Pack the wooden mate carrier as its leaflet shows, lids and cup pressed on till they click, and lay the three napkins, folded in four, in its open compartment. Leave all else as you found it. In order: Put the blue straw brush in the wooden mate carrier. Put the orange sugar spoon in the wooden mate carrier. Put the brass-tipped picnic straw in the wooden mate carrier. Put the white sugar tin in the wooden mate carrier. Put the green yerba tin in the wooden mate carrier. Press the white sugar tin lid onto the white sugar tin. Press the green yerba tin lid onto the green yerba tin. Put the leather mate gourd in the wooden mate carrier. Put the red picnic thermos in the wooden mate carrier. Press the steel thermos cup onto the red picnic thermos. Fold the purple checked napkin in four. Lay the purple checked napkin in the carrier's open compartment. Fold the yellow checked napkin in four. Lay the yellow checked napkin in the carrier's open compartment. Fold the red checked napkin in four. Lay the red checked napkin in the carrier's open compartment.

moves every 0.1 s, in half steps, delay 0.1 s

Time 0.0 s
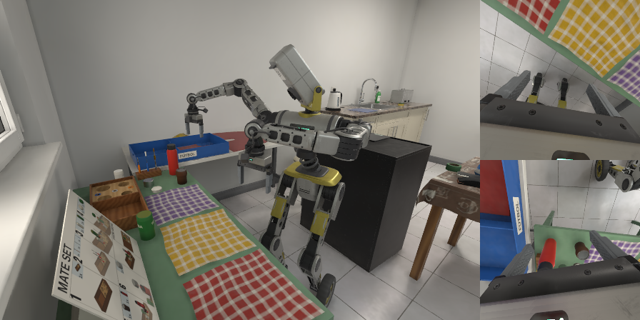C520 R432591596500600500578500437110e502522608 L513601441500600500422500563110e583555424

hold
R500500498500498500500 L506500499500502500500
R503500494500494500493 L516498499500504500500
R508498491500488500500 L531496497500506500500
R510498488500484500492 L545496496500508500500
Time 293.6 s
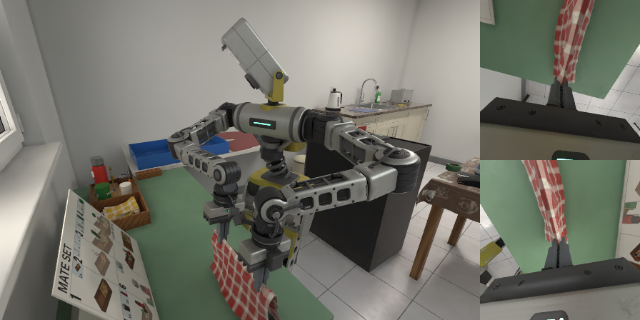C520 R484618392488599492416486448002e445562453 L509619352488599493584514552002e585552368

R443480527492500513500 L443478527492500513500
R438482528492502513500 L441482526492500513500
R440484528493502515500 L441484526491500515500
R441488524493500515500 L441488524491500515500
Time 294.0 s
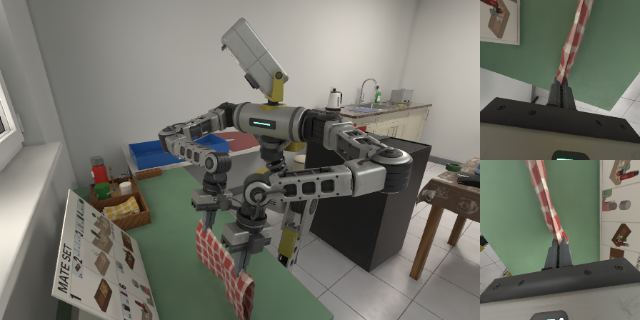C520 R471614398478597487417475450002e436558460 L496614358478597487582526551002e580552367

R441492522494500513500 L441492522492500513500
R442496518494500511500 L442496520494502511500
R444500517494500511500 L444500517494502511500
R447502515494500511500 L447502513494500511500e463502502
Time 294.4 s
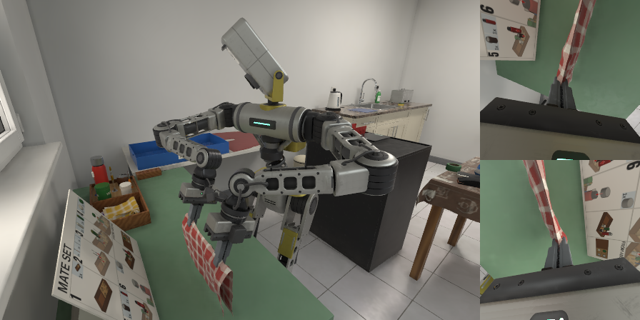C520 R459613402470594482420465451002e429556467 L484613362470594482580535548002e572554367

R445504513492500511500 L445504513492500511500
R445506513492500511500 L445506513492500511500
R445508513494500511500 L447508513494500509500
R447506511494500509500 L447504513494500509500
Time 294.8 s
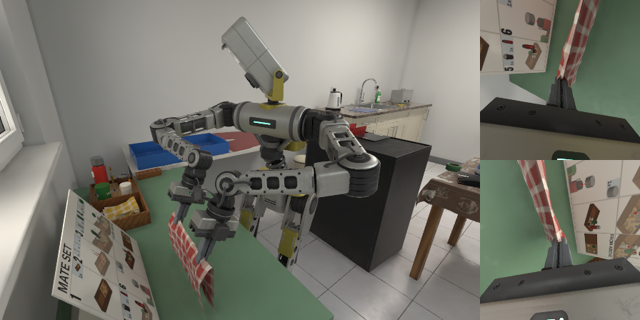C520 R447614405462590477423456453002e424556475 L472614365463590477577544547002e563556368

R449504512494500509500 L449504512494500509500
R460504509495500507500 L460504509494500509500
R473502505497500506500 L475502506
R487502504 L487500504
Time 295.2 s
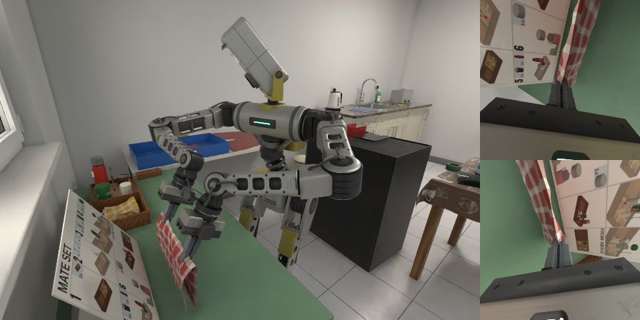C520 R438615407458587474426451455002e421555480 L463615367458587474574549545002e557558370

R496500501 L496500501500500502500
hold
hold
hold
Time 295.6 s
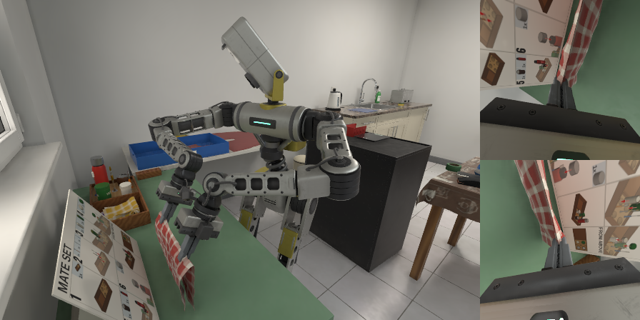C520 R438615408457587474426450455002e421555481 L462615367457586474574550545002e556558370

hold
hold
hold
hold
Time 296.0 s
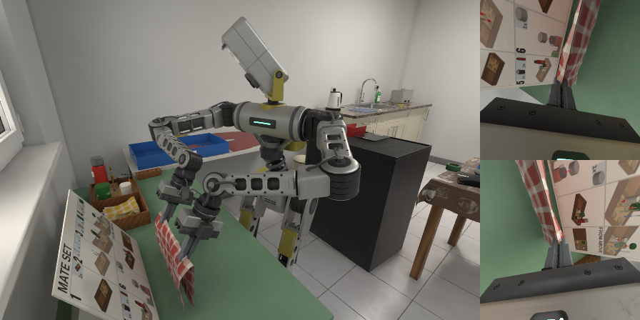C520 R438615408457587474426450455002e421555481 L462615367457587474574550545002e556558370

hold
hold
hold
hold
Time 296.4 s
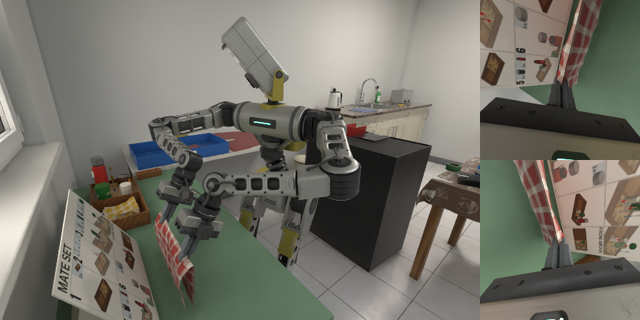C520 R438615408457587474426450455002e421555481 L462615367457587474574550545002e556558370

hold
hold
hold
hold
R507504505498500502500 L507504505
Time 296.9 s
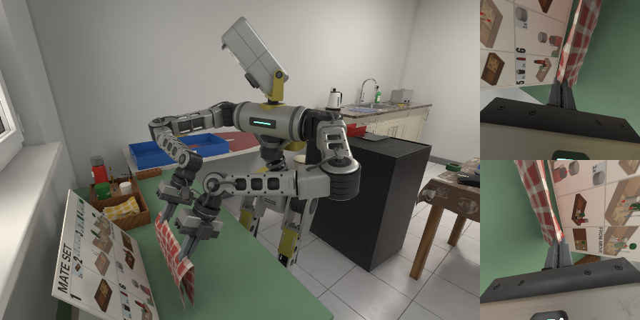C520 R438615408457587474426450455002e421555481 L462615367457587474574550545002e556558370

R516510511 L516508511500500502500
R524514514 L524514514498500502500
R528514517499500504500 L528516515498500502500
R530516517 L528516517498500502500
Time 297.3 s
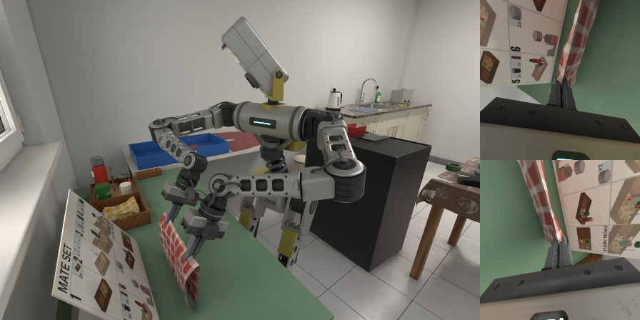C520 R442618411456586473427449455002e421557480 L467618370456586473573551544002e561559369

R530516517497500504500 L530516517499500504500
R529518519 L531518520
R531518520498500502500 L531518520498500502500
R529518519 L531520518498500502500e522506500
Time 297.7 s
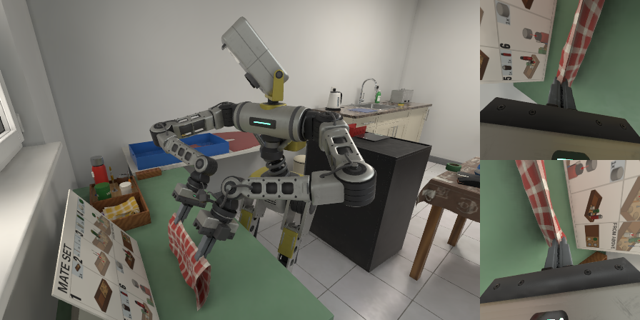C520 R449621414454584472428446456002e423561479 L474621374454585472572553544002e567562369

R531520520500500502500 L531520518e524506500
R531520520499500504500 L531520520500500502500e522510502
R531520520 L531520520
R531522520500500502500 L531520520498500502500
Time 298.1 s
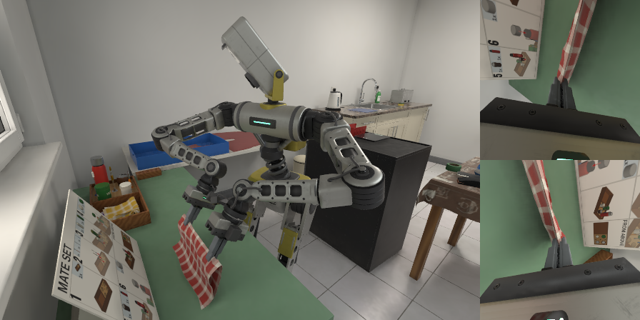C520 R455626419453583471429445456002e425564477 L480626378453584472572555543002e572564369

R531522518498500502500 L531522520498500502500
R529522519 L531524518500500502500
R529524519500500502500e515514484 L528524517500500502500
R530526517e516502476 L528526517
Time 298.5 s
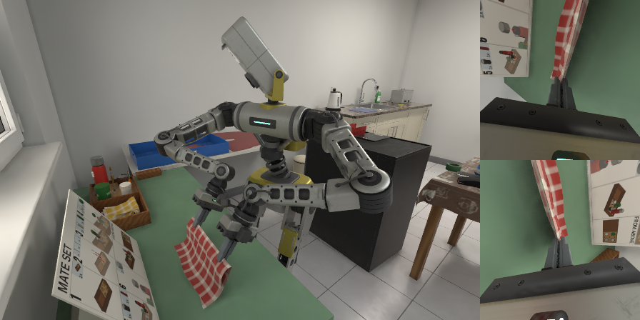C520 R462631423452583470429444457002e428568474 L487630382452583471571556543002e577567370

R528526517e517496472 L530526517
R528526517e517494472 L528526517500500502500
R526526517500500502500e518506479 L526528517
R522522514 L522524514
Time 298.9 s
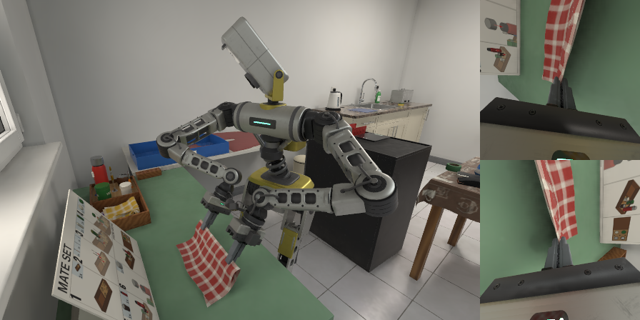C520 R468636426451582470430443457002e432568469 L493636386451582471570557543002e581570371

R518520511 L518520511
R516520511e512512492 L516518511498500502500
R515518509498500500500e515504486 L514518511
R515518509e515502484 L515518509
